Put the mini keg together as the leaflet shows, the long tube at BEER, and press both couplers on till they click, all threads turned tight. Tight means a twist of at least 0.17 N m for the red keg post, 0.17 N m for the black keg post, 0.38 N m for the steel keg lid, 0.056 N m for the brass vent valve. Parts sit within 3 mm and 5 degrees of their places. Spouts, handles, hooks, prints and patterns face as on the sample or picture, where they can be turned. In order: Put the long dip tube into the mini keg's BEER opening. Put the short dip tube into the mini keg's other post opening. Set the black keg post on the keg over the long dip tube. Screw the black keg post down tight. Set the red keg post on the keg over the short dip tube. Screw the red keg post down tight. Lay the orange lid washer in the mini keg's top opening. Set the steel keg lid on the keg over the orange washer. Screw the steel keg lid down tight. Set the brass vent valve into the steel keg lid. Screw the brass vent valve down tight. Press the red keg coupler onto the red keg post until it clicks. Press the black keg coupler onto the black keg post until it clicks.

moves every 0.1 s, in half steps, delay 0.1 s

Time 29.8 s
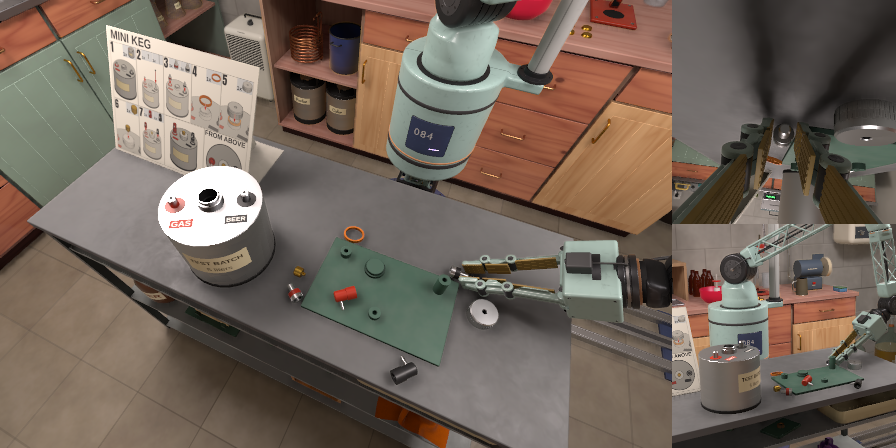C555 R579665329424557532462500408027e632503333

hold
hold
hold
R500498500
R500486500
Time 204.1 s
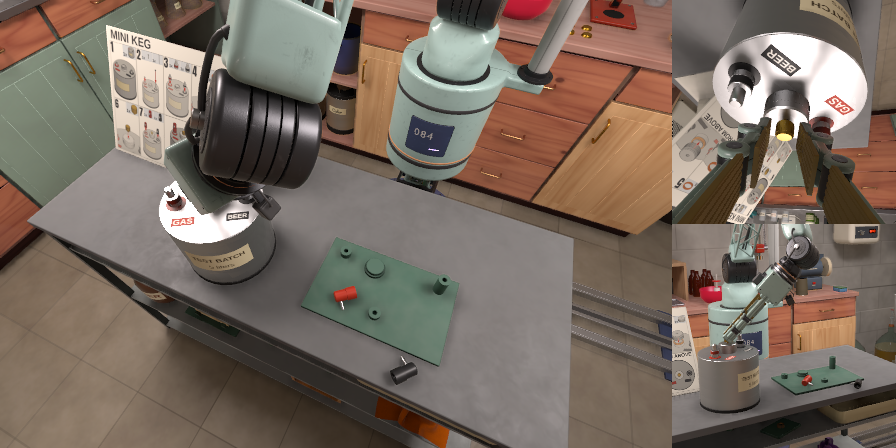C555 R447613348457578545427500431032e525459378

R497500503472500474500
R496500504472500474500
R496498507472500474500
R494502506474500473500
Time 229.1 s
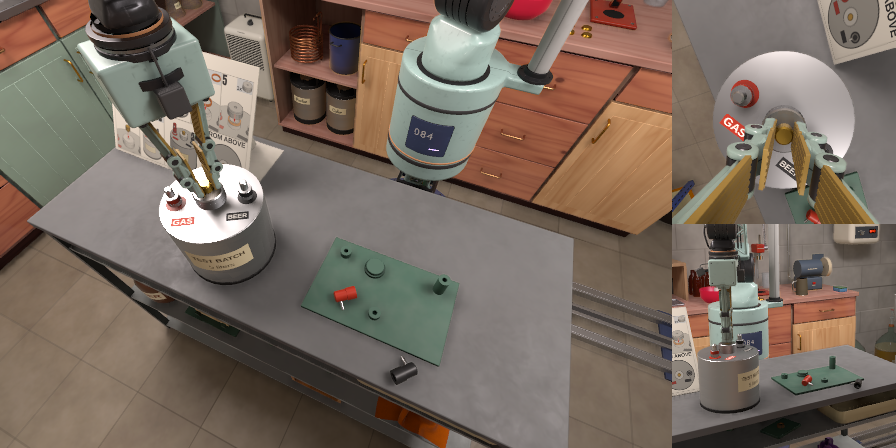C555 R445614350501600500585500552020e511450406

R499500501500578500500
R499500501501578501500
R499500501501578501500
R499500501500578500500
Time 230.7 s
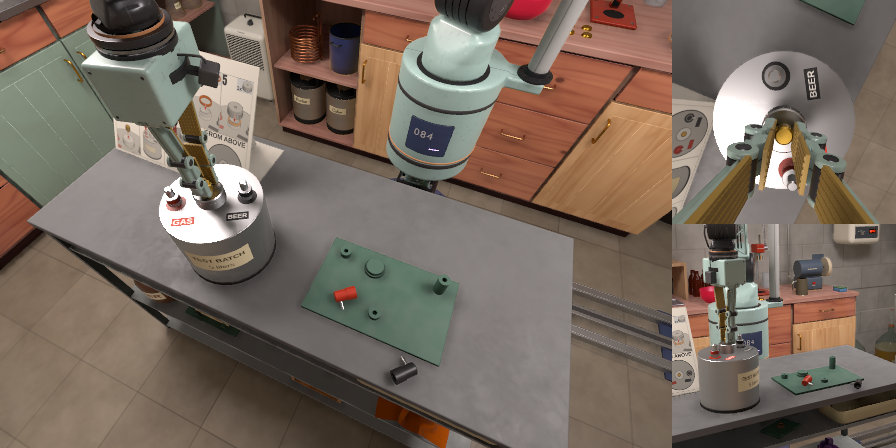C555 R444614350500600500477500403020e511450406

R500500500500578500500
R500500500500578500500
R500500500500578500500
R500500500500580500500
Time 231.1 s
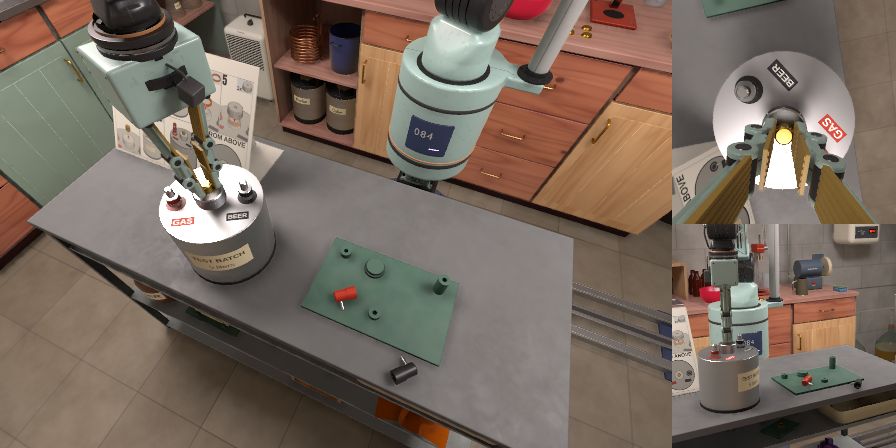C555 R444614350500600500421500438020e511450406

R500500500500580500500
R500500500500578500500
R500500500500578500500
R500500500500580500500
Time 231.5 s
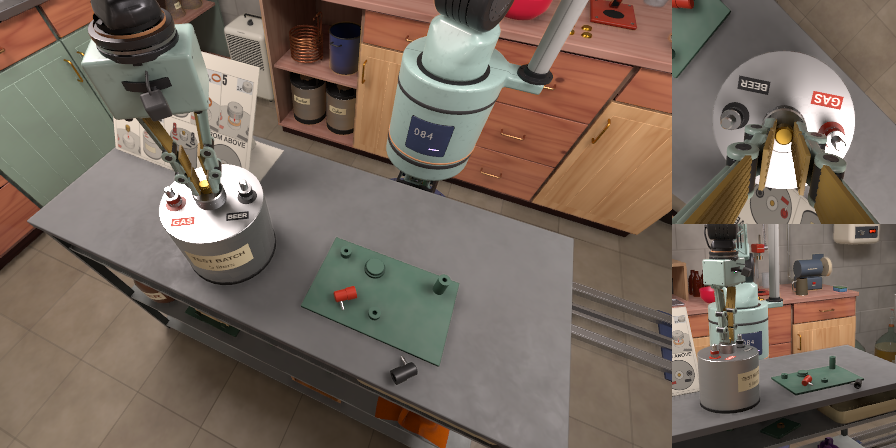C555 R445614350500600500400500494020e511450406

R500500500500578500500
R500500500499578499500
R500500500500574500510
R500500500500546500507
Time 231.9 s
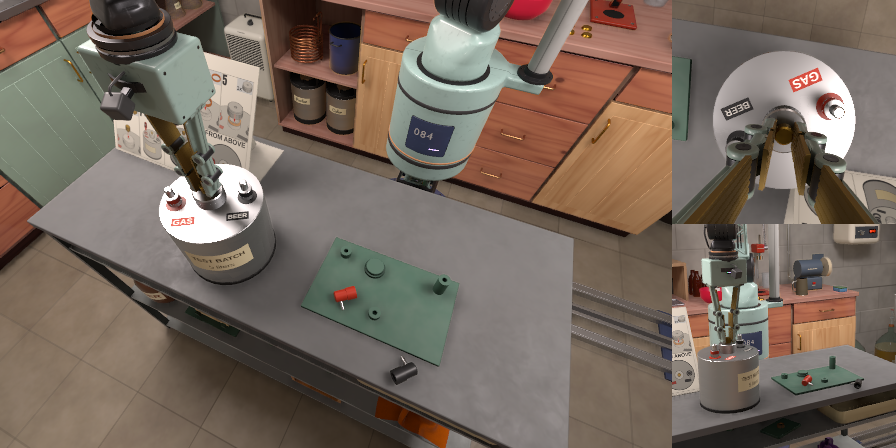C555 R445614350500600500414500552020e511450406

hold
hold
R500502500500494500500
R500500500500466500500
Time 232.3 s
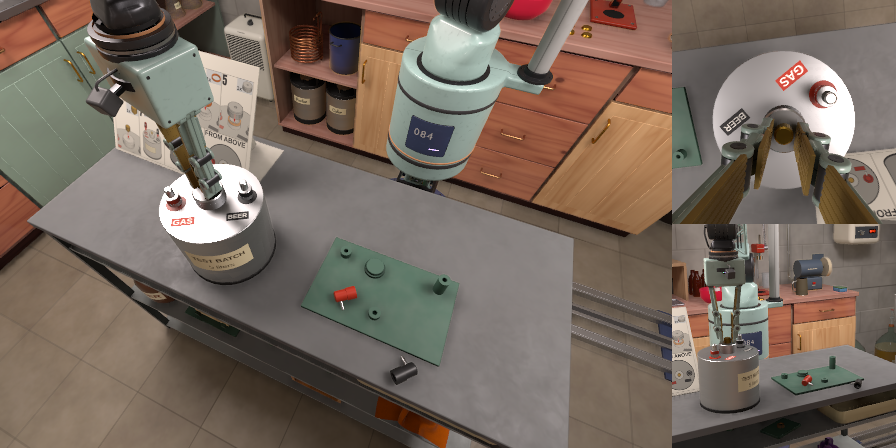C555 R445614350500600500421500562027e511450406

R500500500500436500500
R500500500500422500500
R500500500500420500500
R500500500500422500500
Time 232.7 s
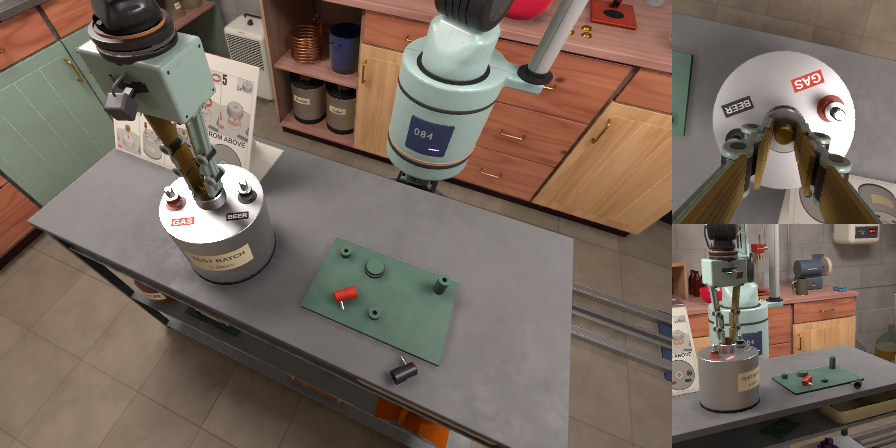C555 R445615350500600500402500519027e511450406

R500500500500422500500
R500500500500420500500
R500500500500420500500
R500500500500422500500
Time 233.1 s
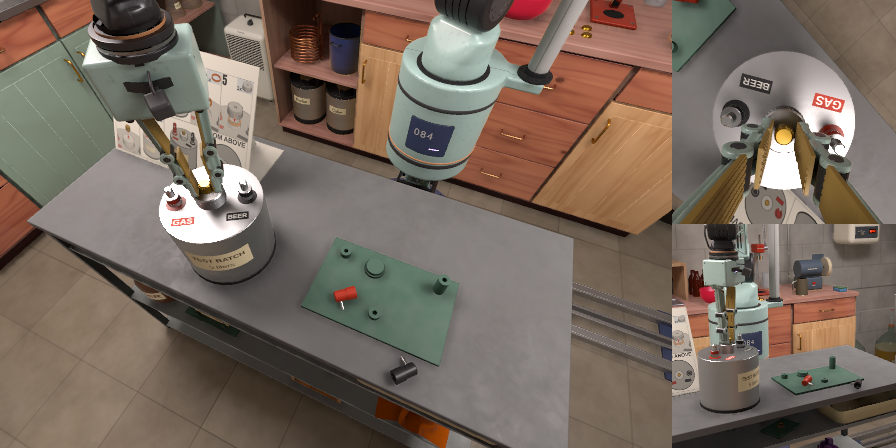C555 R445615350500600500406500467027e511450406

R500500500500422500500
R500500500500420500500
R500500500500420500500
R500500500500440500500
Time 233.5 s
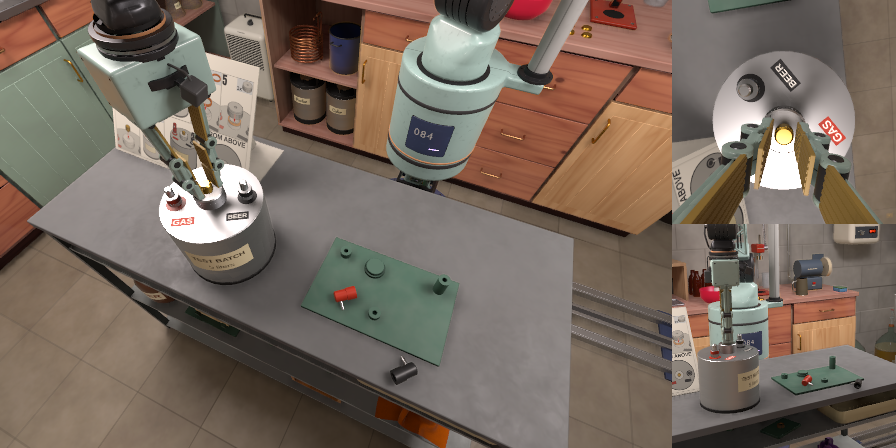C555 R445614350500600500448500415027e511450406

R500500500500472500500
hold
hold
R500500500500500500486
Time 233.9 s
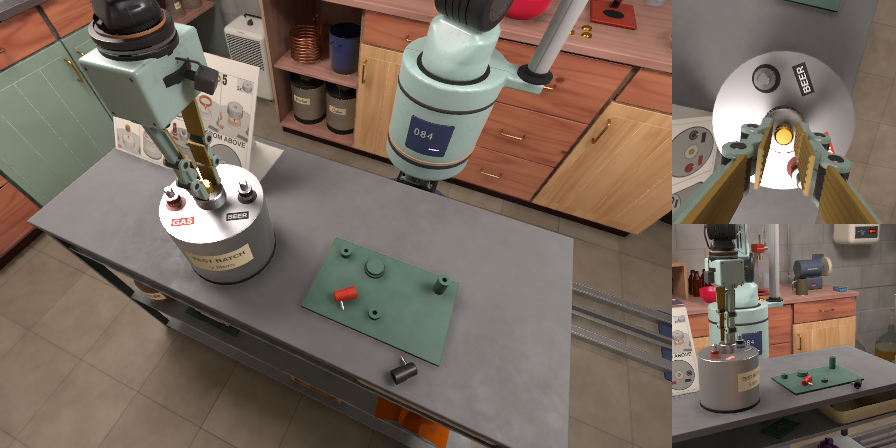C555 R444614350500600500466500406027e511450406

hold
hold
hold
hold
hold
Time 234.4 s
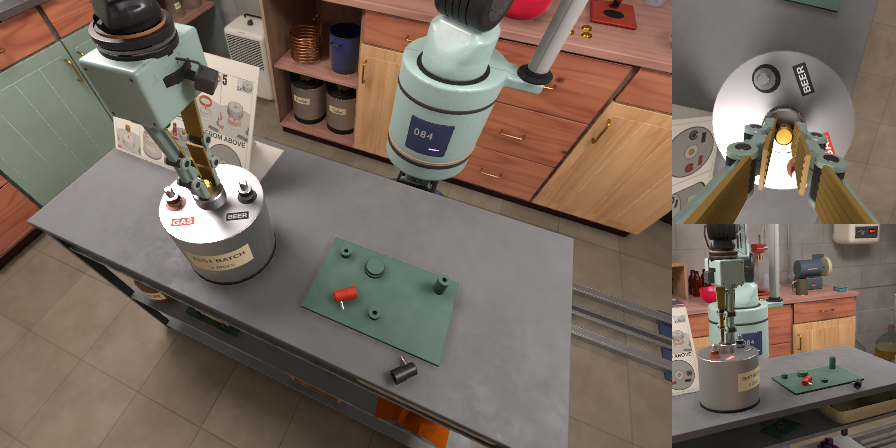C555 R445614350500600500466500406020e511450406

hold
R500500500500500500490
hold
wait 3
R500500500500534500500
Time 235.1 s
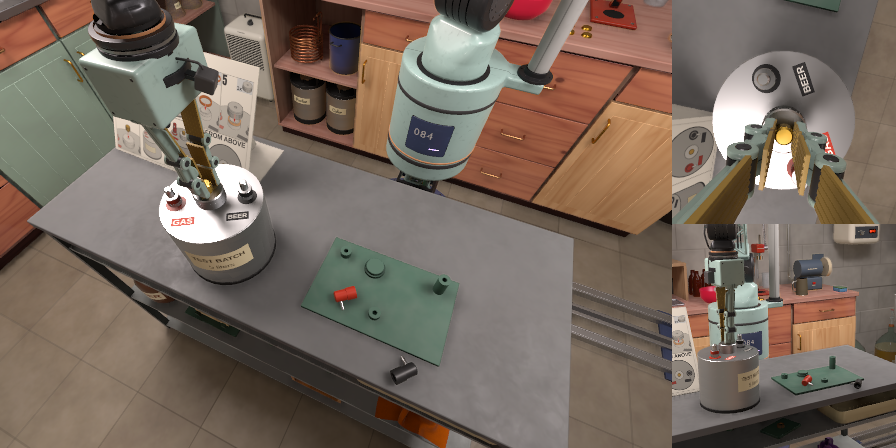C555 R444614350500600500466500406020e511450406

R500500500500568500500
R500500500500582500500
R500500500500582500500
R500500500500582500500
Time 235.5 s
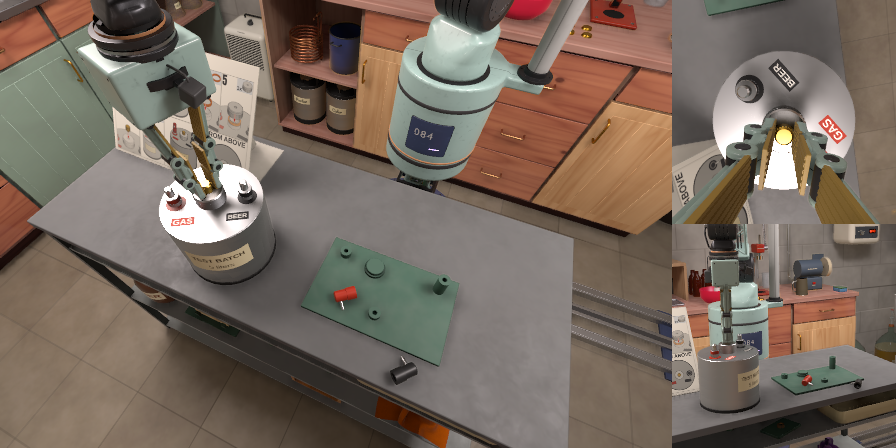C555 R445614350500600500422500437021e511450406

R499500501500582500500
R499500501500582500500
R500500500500582500500
R500500500500580500500
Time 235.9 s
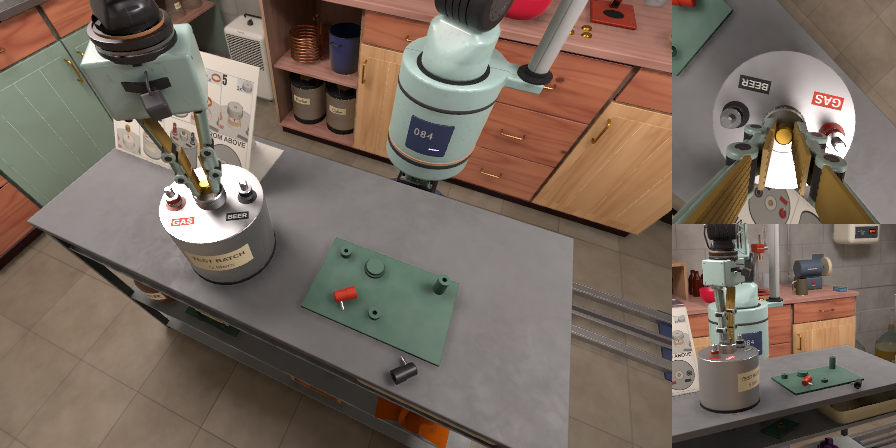C555 R444614350500600500401500485021e511450406

R500500500500556500500
R499500501500524500500
hold
R500500500
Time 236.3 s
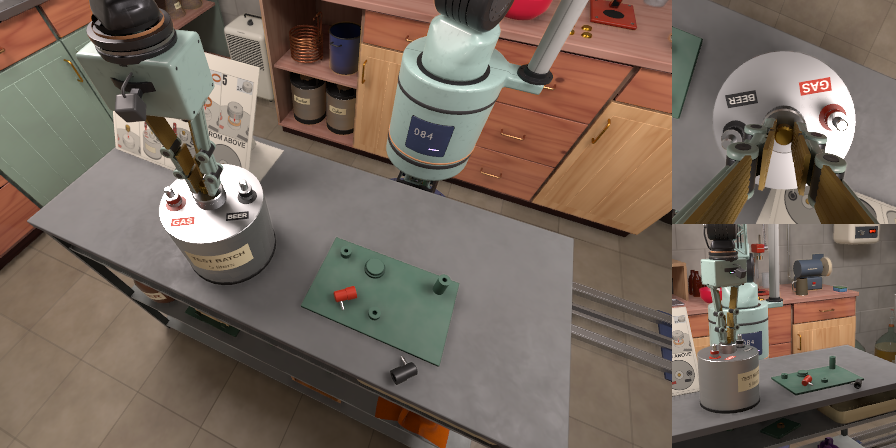C555 R444615350500600500401500517020e511450406

hold
R500500500500512500500
R500500500500526500500
R500500500500534500500
R500500500500534500500
